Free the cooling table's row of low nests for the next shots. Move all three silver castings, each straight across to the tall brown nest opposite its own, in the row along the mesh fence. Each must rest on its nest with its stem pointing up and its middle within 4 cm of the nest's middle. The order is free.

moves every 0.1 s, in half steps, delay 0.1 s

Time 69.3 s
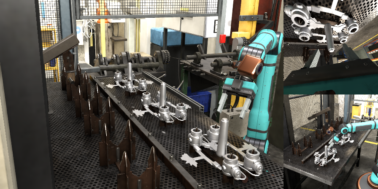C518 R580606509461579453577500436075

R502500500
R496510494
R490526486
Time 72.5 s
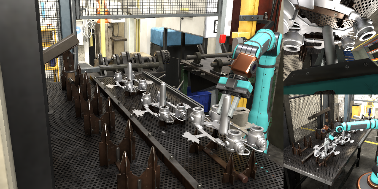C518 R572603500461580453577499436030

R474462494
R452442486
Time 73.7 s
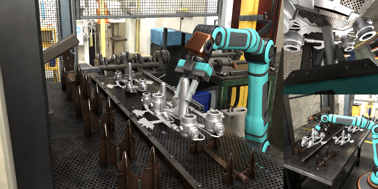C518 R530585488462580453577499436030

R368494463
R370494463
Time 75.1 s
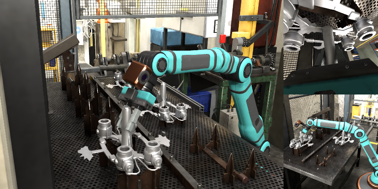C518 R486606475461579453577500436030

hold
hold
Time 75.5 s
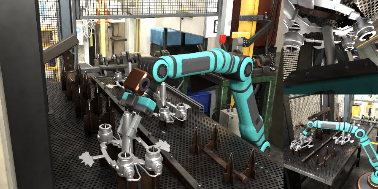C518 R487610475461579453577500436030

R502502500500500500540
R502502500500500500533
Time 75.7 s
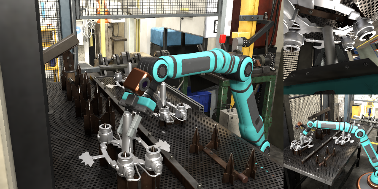C518 R487610475461579453577500436042

hold
hold
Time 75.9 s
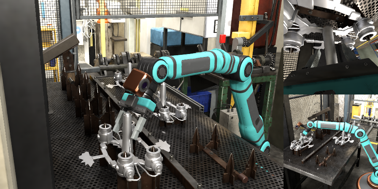C518 R486611475461579453577500436075

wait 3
R512478512
R522458524
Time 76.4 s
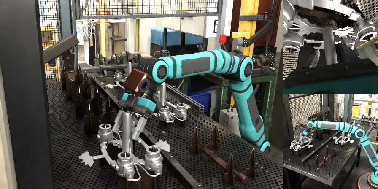C518 R487611475461579453577500436075

R536426542
R547408554
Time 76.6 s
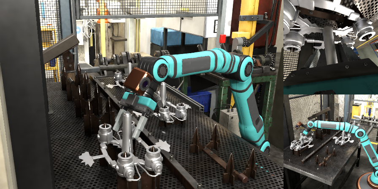C518 R488609476461579453577500436075

R555402569500506500500
R559406583500510500500
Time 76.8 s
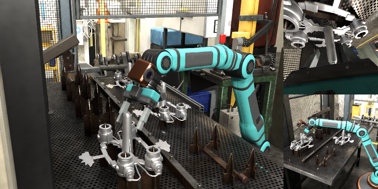C518 R491602480461579453577500436075

R559424601500516500500
R559442615502516500500
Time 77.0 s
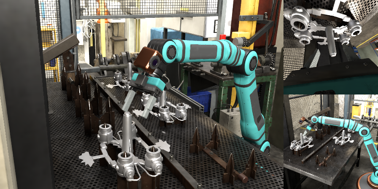C518 R495594486460579454575499434075

R557464625502518498500
R555478631502518498500
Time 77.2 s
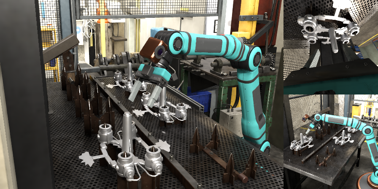C518 R500589495458579456572499431075

R553490633502518498500
R553498633500518500500
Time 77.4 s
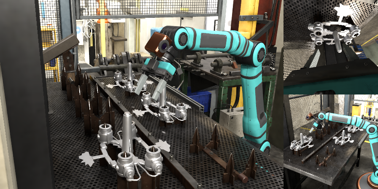C518 R504587506456580458568499427075

R551502633502516500500
R551504635502518500500
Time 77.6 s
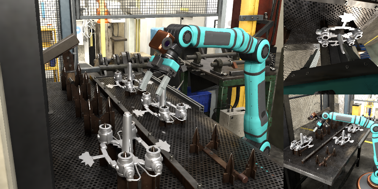C518 R508587517455580461565499424075

R551506635502518498500
R551506635502518498500
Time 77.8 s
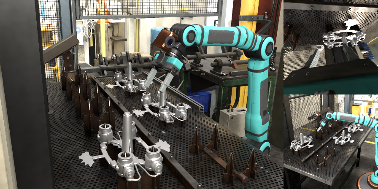C518 R512587528453580463561499421075

R551506635502518500500
R551506635502518500500
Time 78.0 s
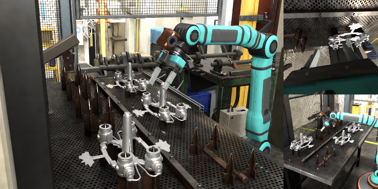C518 R516588539451580465557499418075

R551506635502518500500
R551506635502518498500
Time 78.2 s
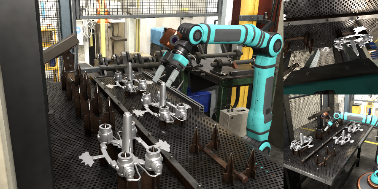C518 R520589550449580468553499415075

R551506635502516498500
R551506635502518498500
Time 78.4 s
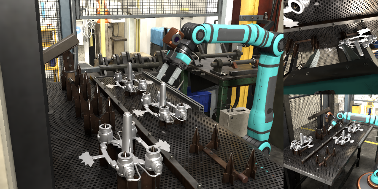C518 R524590561448580471549499413075

R551506635502518500500
R551508635502518500500
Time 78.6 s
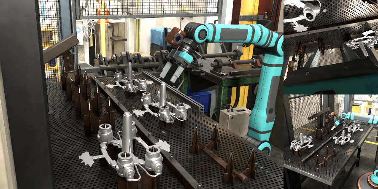C518 R528590572447581473544499410075

R551508635502518500500
R549510636502518498500
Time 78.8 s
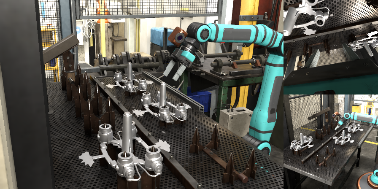C518 R532591583446581476540499408075

R545516634502518498500
R537526632502518498500
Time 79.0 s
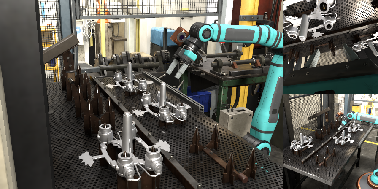C518 R536592594445581479535499406075

R523542620502516500500
R507558602502516500500
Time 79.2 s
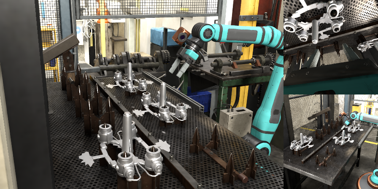C518 R539594605445581481531499405075

R489562568
R480556538
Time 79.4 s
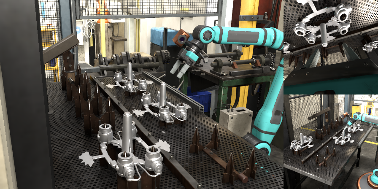C518 R540598614444581484527499404075

R482536514
hold
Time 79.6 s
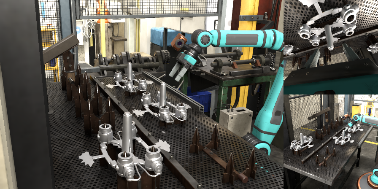C518 R538603618443581485524499403075

R498504500
hold
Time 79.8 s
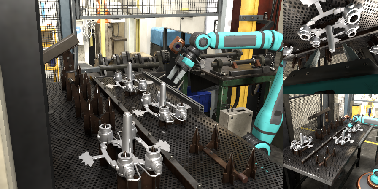C518 R537606619444581486524500403075

hold
hold
hold
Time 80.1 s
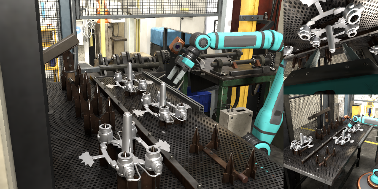C518 R537606619443581486524500403075

R500498498
hold
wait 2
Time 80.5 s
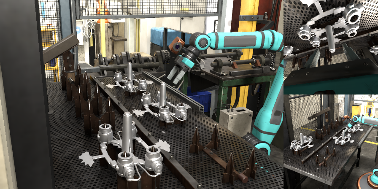C518 R537606619443581486524500403075

hold
R492512498
R480528494
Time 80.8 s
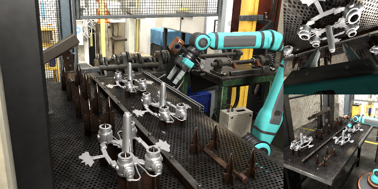C518 R537606619443581486524500403075

R464552490
R454568486
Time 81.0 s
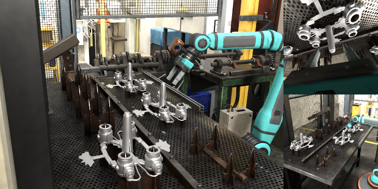C518 R536608618443581486524500403075

R450574486
R452570486
